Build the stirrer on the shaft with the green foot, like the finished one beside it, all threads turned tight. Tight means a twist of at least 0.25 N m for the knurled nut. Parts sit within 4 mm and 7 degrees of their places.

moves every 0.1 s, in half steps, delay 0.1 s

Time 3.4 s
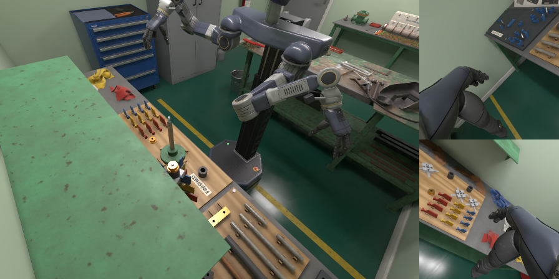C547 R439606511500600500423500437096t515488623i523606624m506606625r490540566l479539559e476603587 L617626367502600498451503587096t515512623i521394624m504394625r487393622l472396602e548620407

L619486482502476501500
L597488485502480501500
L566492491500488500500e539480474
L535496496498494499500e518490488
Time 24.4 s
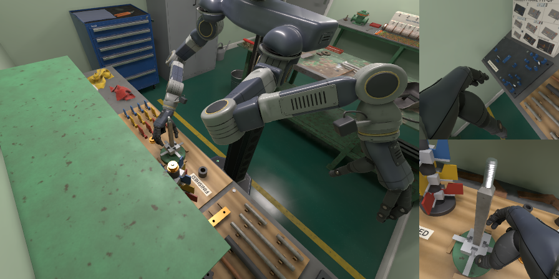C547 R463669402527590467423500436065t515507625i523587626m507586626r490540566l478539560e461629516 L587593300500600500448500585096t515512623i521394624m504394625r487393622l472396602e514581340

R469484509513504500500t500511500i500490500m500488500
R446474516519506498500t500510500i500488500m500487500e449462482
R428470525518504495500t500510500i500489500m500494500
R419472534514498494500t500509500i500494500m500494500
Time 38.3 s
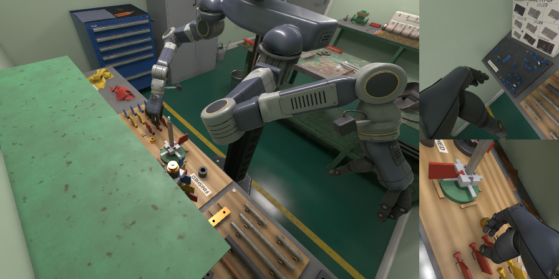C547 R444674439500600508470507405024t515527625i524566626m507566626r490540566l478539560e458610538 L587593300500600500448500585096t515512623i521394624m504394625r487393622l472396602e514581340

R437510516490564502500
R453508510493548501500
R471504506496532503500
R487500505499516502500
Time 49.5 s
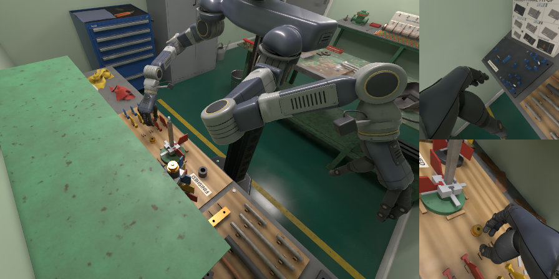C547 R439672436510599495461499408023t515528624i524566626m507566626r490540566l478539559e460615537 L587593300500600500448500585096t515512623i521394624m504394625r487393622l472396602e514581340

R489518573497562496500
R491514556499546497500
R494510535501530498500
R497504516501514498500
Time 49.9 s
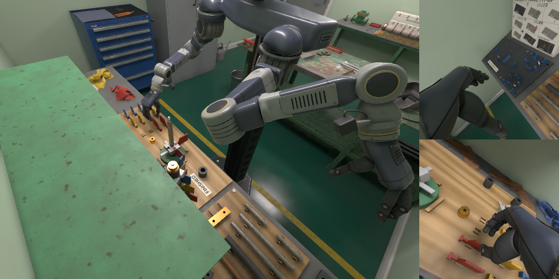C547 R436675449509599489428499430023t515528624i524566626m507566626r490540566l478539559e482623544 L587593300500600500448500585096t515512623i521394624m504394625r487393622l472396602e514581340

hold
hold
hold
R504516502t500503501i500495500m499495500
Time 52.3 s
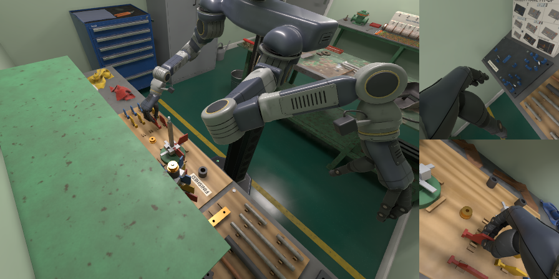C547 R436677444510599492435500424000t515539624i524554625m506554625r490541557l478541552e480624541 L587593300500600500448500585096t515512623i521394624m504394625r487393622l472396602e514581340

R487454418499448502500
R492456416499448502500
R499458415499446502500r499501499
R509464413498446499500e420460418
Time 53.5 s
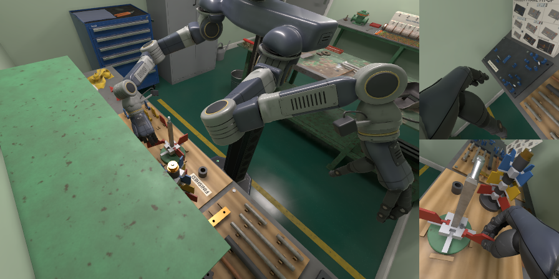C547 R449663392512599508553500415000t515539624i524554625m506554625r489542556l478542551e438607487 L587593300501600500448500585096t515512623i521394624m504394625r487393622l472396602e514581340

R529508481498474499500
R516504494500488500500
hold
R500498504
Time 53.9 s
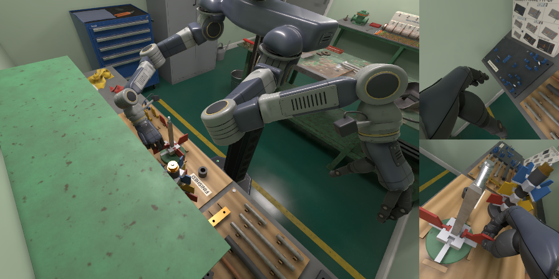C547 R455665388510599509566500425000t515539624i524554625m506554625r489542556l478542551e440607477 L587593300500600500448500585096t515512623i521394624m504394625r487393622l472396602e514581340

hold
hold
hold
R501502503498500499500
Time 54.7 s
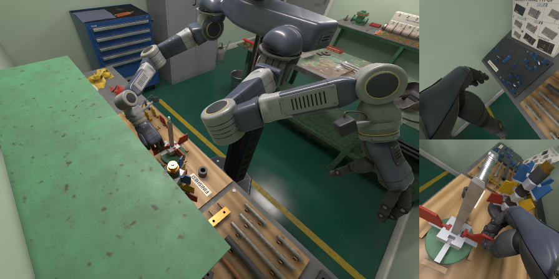C547 R455668388512599508566498425000t515539624i524554625m506554625r489542556l478542551e440608477 L587593300500600500448500585096t515512623i521394624m504394625r487393622l472396602e514581340

R501516503500498500500
R501514503
R501512503
R502510501
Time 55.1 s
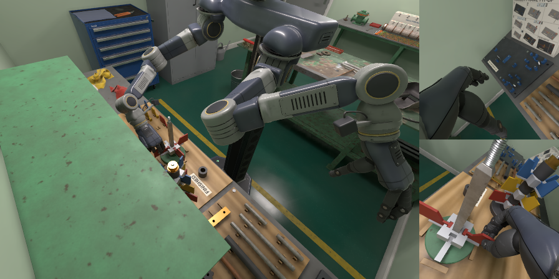C547 R455671388512599508567498426000t515539624i524554625m506554625r489542556l478542551e442610476 L587593300500600500448500585096t515512623i521394624m504394625r487393622l472396602e514581340

R502506501
R501502503
hold
hold
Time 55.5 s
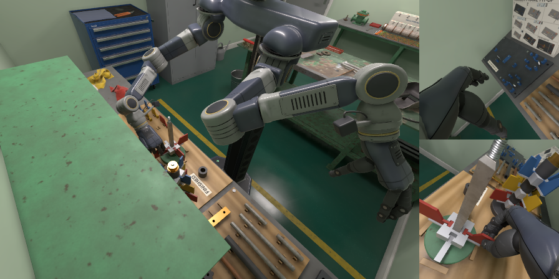C547 R455673388512599508567498426000t515539624i524554625m506554625r489542556l478542551e442611476 L587593300500600500448500585096t515512623i521394624m504394625r487393622l472396602e514581340

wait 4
Rt501507498i499496499m500497499
R499496502t501500500i500499500m500499500
R499492502t500498500i500501500m500501500
R499484502t500497500i500503500m500503500
R496468503t499497499i500504499m500504499e490482502
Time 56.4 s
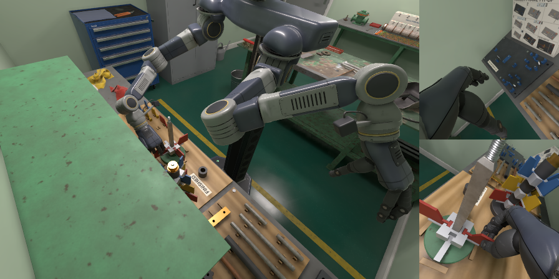C547 R455672388512599508567498426004t516536625i524555626m507555626r489542556l478542551e442610476 L587593300500600500448500585096t515512623i521394624m504394625r487393622l472396602e514581340

R495456506500506500500t499493500i500509500m500509500r500499502l500499502e486478511
R493462523504524500500t499493500i500509500m500509500r501497503l500498504e484486541
R491474545508542502500r500498506l500499503e487496572
R492486558508550502500r500499504l501498503e492498585
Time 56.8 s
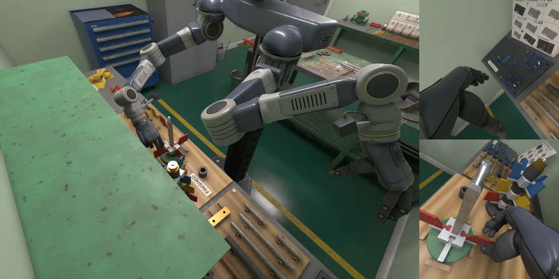C547 R453664391512599509557500418020t515529624i524564625m507564625r490540559l478540554e439607480 L587593300500600500448500585096t515512623i521394624m504394625r487393622l472396602e514581340

R493494564508552502500r500500503l501498503e497498588
R495502569508552502500r500500502l501499503e504500587
R494506571508552502500r500500502e511500586
R496510576508552502500r500500502l501500502e520500587
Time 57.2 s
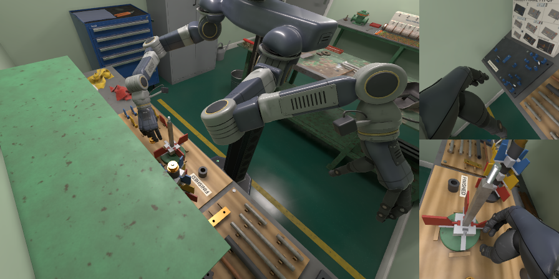C547 R451663404514599510522506403023t515528624i524566625m507566625r490540563l479538557e438607499 L587593300500600500448500585096t515512623i521394624m504394625r487393622l472396602e514581340

R498514581506552501500r500500502e528502589
R497518588505552503500r500500502l500500501
R496520589505554504500l500501501
R496520589504554506500
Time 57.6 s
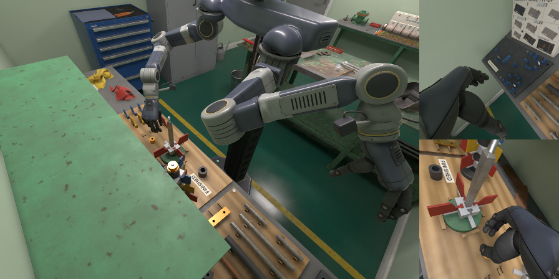C547 R450667422516598508482510402023t515528624i524566626m507566625r490540565l479538559e444608519 L587593300500600500448500585096t515512623i521394624m504394625r487393622l472396602e514581340

R496522589501554507500
R494524590498552508500
R491524591496550507500
R487522590493544505500
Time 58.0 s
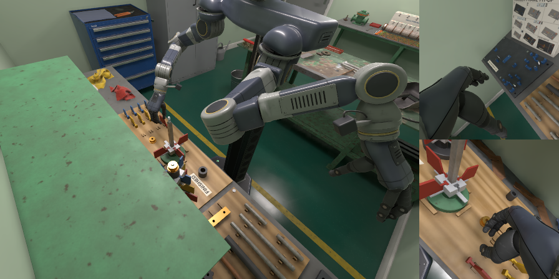C547 R448672441513599501445508417023t515528624i524566626m507566625r490540566l479539560e463614539 L587593300500600500448500585096t515512623i521394624m504394625r487393622l472396602e514581340

R486520584489538504500e599490562
R487514567490526502500e559472547
R490508544493514501500e523466531
R494504522e504478515
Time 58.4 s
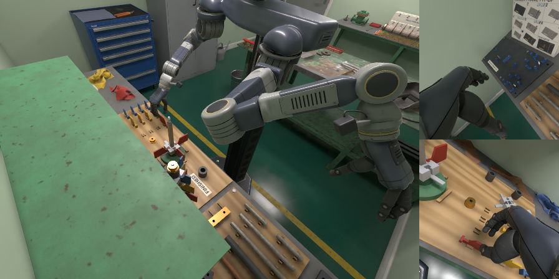C547 R445675455510599491427501432023t515528624i524566626m507566625r490540566l479539560e483613552 L587593300500600500448500585096t515512623i521394624m504394625r487393622l472396602e514581340

Re496492503
R502500501500500500500
hold
R502502501t500504500i500495500m500495500
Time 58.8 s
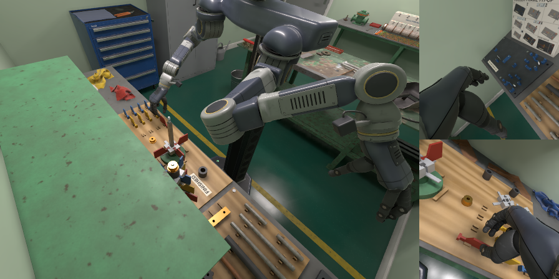C547 R444676458509599490426500433023t515528624i524566626m507566625r490540566l479539560e483610554 L587593300501600500448500585096t515512623i521394624m504394625r487393622l472396602e514581340

R503514499t500505500
R505528498t500505500i499494500m500494500
R505536498t500504500i499494500m500494500e497512492
R504536497499500502500t500504500i500494500m500494500e486504493
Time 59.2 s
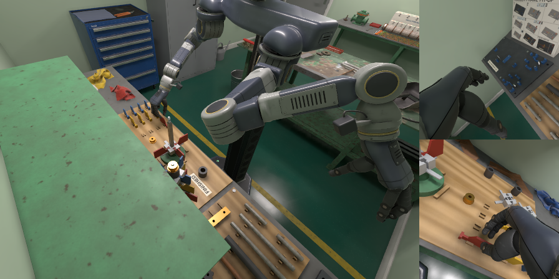C547 R445680457509599490425500433012t515533624i524560626m507560626r490540566l479539560e484612553 L587593300500600500448500585096t515512623i521394624m504394625r487393622l472396602e514581340

R504528497t500504500i500494500m500494500e490504493
R503518499t500505500i500494500m500494500
R503508499t500505500i500495500
Rt500504499i499497499m499498499
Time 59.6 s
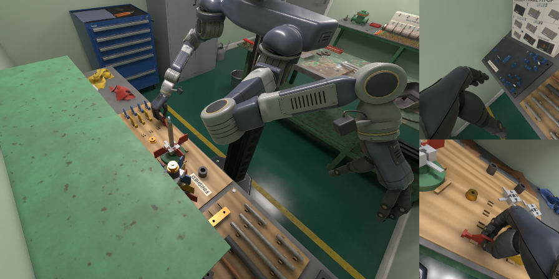C547 R445686456509599489426499433003t515536625i524554626m507553626r490540566l479539560e483613552 L587593300501600500448500585096t515512623i521394624m504394625r487393622l472396602e514581340

Rt501509496i499496497m499497497r500501498l500500498
Rt502514494i498494496m499494496r500500497
Rt502515494i498494496r500500497l501500497
Rt502515495i498492497m500493497r500500497
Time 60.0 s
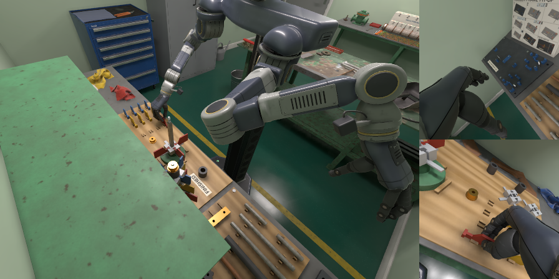C547 R445686456509599489426499433000t515538624i524553625m506553625r490540564l479539558e483613552 L587593300501600500448500585096t515512623i521394624m504394625r487393622l472396602e514581340

Rr500500497l501501497
Rt501514496r500500497
R501494503r500500497l500500498
R502488501r500501497l500500498
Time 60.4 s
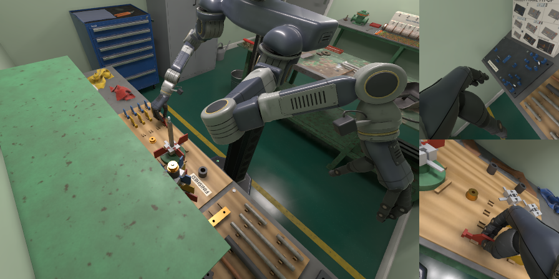C547 R445686456509599489426499433000t515538624i524553626m507553625r490540560l479540555e483613552 L587593300501600500448500585096t515512623i521394624m504394625r487393622l472396602e514581340

R501472498500498500500
R499456488500494500500r500501498l500501498
R494440462499484497500
R493430432499474497500e406476465
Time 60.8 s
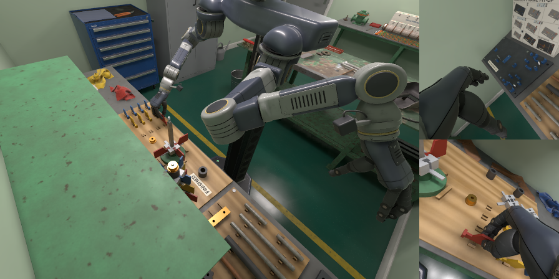C547 R445679454509599490428500431000t515538624i524553626m507553625r490541558l479540552e480610552 L587593300500600500448500585096t515512623i521394624m504394625r487393622l472396602e514581340

R497434410502478496500t502514495r500501499l500501499e404500442
R507444399504488497500e414524420
R521458394503502499500e436548404
R532472398501512503500r499501499e457562392
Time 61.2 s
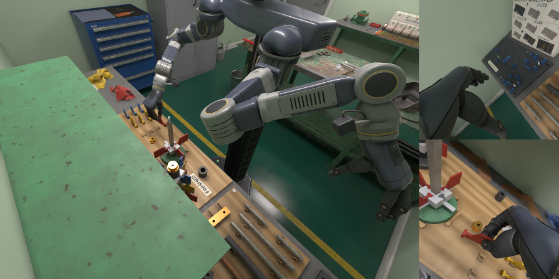C547 R445666434513599493437503422000t515538624i524553626m507553626r490542557l478542551e460610541 L586593300501600500448500585096t515512623i521394624m504394625r487393622l472396602e514581340

R540488404498520504500e478568391
R543500416496522503500e495562397
R533508441496516503500
R524508465498510504500
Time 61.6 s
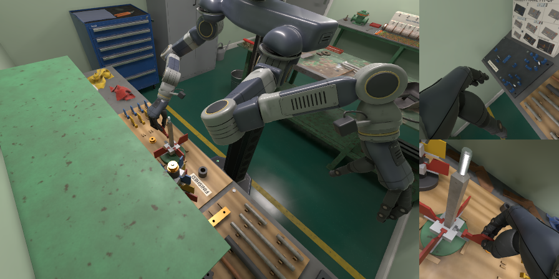C547 R454664414511599490427501431000t515538624i524553626m507553626r490542556l478542551e455623518 L587593300500600500448500585096t515512623i521394624m504394625r487393622l472396602e514581340

R512506486
hold
hold
hold
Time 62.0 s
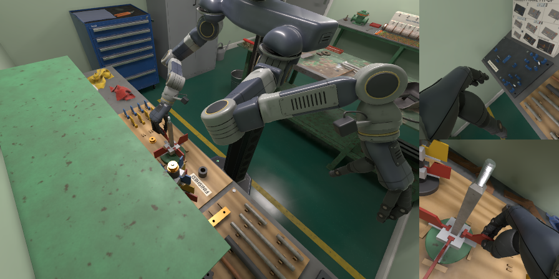C547 R456665411509599490425500434000t515538624i524553626m507553626r490542556l478542551e456627511 L587593300500600500448500585096t515512623i521394624m504394625r487393622l472396602e514581340

R502500501499500502500
R503504499500502504500
R503510499500502504500
R502514501
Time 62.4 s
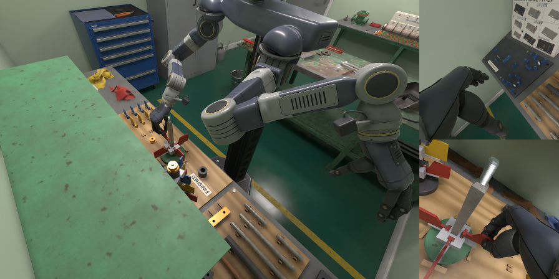C547 R456666411507599490425499434000t515538624i524553626m507553626r490542556l478542551e456627511 L587593300500600500448500585096t515512623i521394624m504394625r487393622l472396602e514581340

R500516504
R500516504
R499516502
R501514503
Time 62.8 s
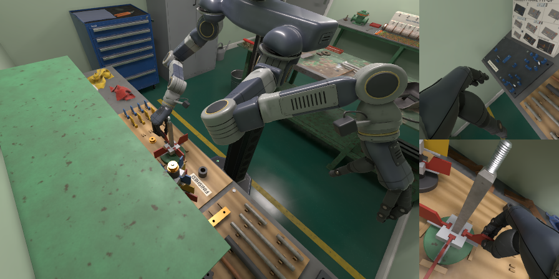C547 R456670411506599490425498434000t515538624i524553626m507553626r490542556l478542551e458628511 L587593300500600500448500585096t515512623i521394624m504394625r487393622l472396602e514581340

R501510503
R501506503
hold
R501500503
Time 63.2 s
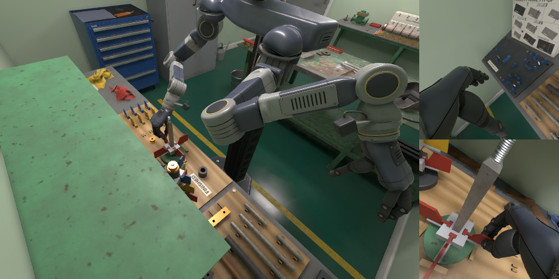C547 R456672411506599490425498434000t515538624i524553626m507553626r490542556l478542551e459629512 L587593300500600500448500585096t515512623i521394624m504394625r487393622l472396602e514581340

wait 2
Rt501507498i499496499m499496499
R501496503t500499500i500499500m500499500
R501492503t500498500i500501500m500501500
R500484504t500498500i500503500m500503500
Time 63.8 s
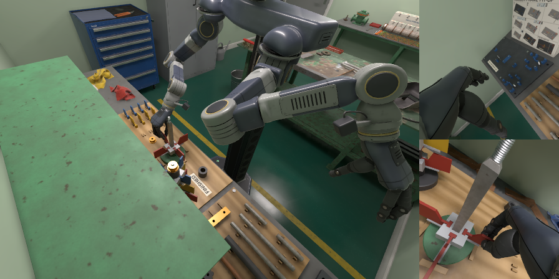C547 R456672411506599490425498434003t515536625i524554626m507554626r490542556l478542551e459629512 L587593300500600500448500585096t515512623i521394624m504394625r487393622l472396602e514581340

R499466506t500497500i500505500m500504500
R500448504t500493500i500509500m500509500r500499502l500499501e480484495
R504418502497500496500t500486500i500516500m500516500r501497503l500498504e471478486
R505392498496500494500t500479499i500520499m500522499r500498506l500499503e466476474
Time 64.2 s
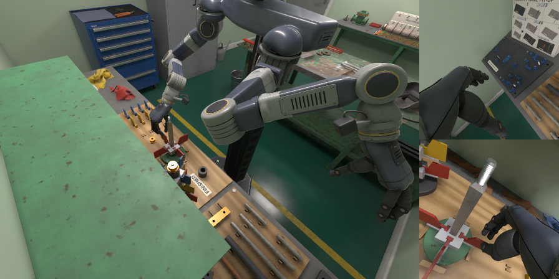C547 R455663411507599490424498434015t515531625i524561626m507561626r490542557l478541552e457627511 L587593300500600500448500585096t515512623i521394624m504394625r487393622l472396602e514581340

R512382493495502493500t500482499i500519499m499519499r500499504l501499505e461474461
R520384487493504492500t500489500r500500503e459470447
R530388479492506494500r500500502l501499504e458468431
R543398472492508494500r500500502l500500502e463466413
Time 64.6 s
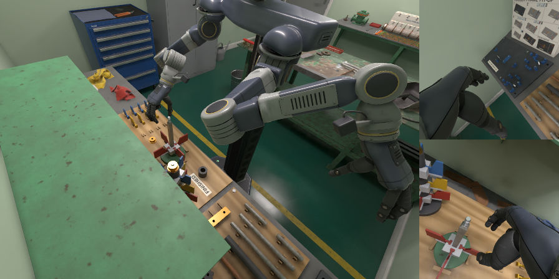C547 R458641409511598485423499436054t515512624i524581625m506581625r490540562l478540557e449622503 L587593300501600500448500585096t515512623i521394624m504394625r487393622l472396602e514581340

R560428458489510495500r500500502l500500502e478474400
R577466447487514496500r500500502e499488393
R584510441486518497500r500500502e521506403
R584542441487518498500e536522422
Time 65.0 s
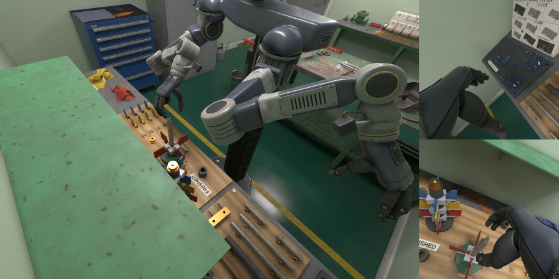C547 R473626398514596475417497444057t515511625i524582625m506583625r490540565l478539559e444616482 L587593300501600500448500585096t515512623i521394624m504394625r487393622l472396602e514581340

R577568447487516498500e545534444
R569582454485514499500e546540465
R560594460487512498500e546540483
R552600466491508496500e544538492
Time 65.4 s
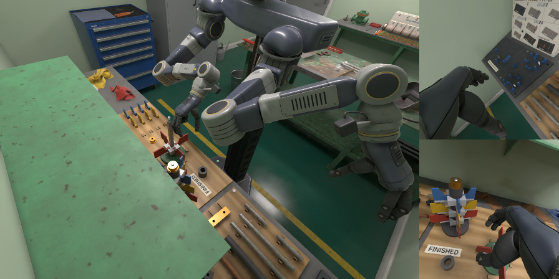C547 R489641386511593465411493454057t515511625i524582625m506583625r490540566l478539560e453623468 L587593300500600500448500585096t515512623i521394624m504394625r487393622l472396602e514581340

R545606471492504494500e538534503
R541610476495500493500e534532508
R532610480499498493500e530526508
R526602484502496492500e523520507
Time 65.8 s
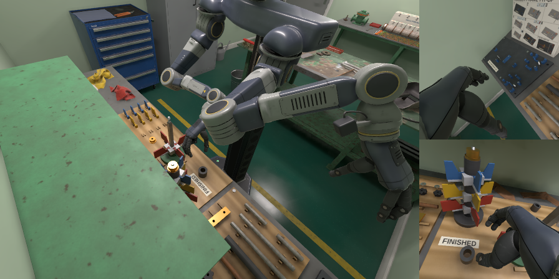C547 R499665379514591461410495457057t515511625i524582625m506583625r490540566l478539560e462630468 L587593300500600500448500585096t515512623i521394624m504394625r487393622l472396602e514581340

R518576491502496492500e515512505
R511546496
R504520500
hold
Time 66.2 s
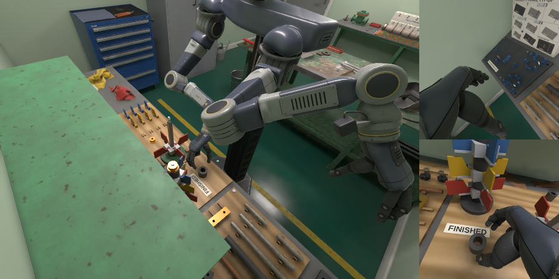C547 R502679377519591462411499455057t515511625i524582625m506583625r490540566l478539560e466633469 L587593300500600500448500585096t515512623i521394624m504394625r487393622l472396602e514581340

hold
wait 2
R501512498t500504499i500495500m500495500
R504528493
R505534489t500504500i500495500m500495500
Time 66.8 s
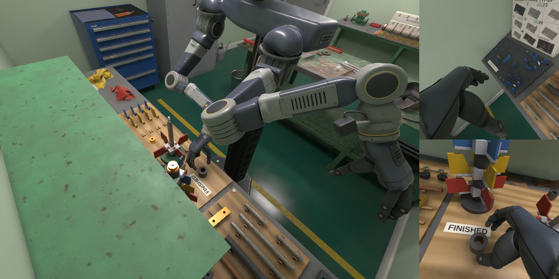C547 R502681376519591462411500455052t515513624i524580625m506580625r490540566l478539560e467634469 L587593300500600500448500585096t515512623i521394624m504394625r487393622l472396602e514581340

R508532488t500504500i500495500m500495500
R506524492t500504500m500495500
R504516495t500504500i500496500m500495500
Rt500504500i500496500m500495500e496496494
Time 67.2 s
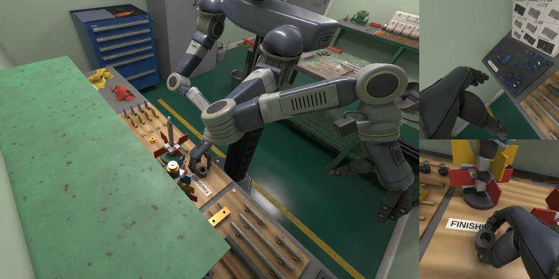C547 R504688374519591462411500455042t515518624i524574625m506574625r490540566l478539560e470635467 L587593300500600500448500585096t515512623i521394624m504394625r487393622l472396602e514581340

Rt500504500i500496500m500495500
Rt500504500i500496500m500495500
Rt500499500i500496500m500501500
Rt500501500i499500500m500499500
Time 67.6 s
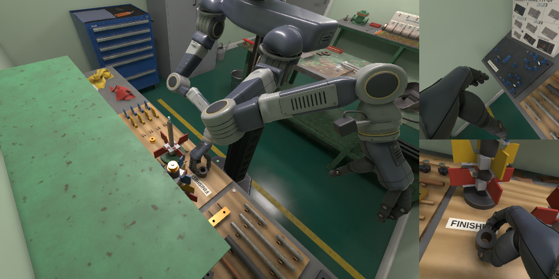C547 R504688374519591462411500455036t515519624i524570625m506570626r490540566l478539560e470634466 L587593300500600500448500585096t515512623i521394624m504394625r487393622l472396602e514581340

Rt500508499i499498500m500496499r500501499l500500499
Rt501516497i499495499m500493498r500500497l501500497
Rt501513498m500494498
R501494503t501514498i499494499m500493498r500500497
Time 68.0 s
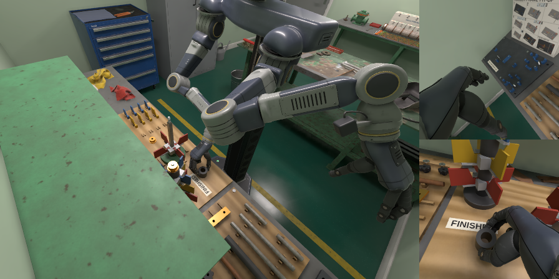C547 R504688374519591462411500455034t515521624i524570625m506569625r490540564l479539558e470634466 L587593300500600500448500585096t515512623i521394624m504394625r487393622l472396602e514581340

R499484502501498498500r500500497l501500498
R496458505501492498500t501514497i499493498m500492497l501500498
R488430510503484499500t501516496i499492498m500491497r500500497l500500498e463480511
R479404516505472498500t502518496i499491498l500500498e443466517
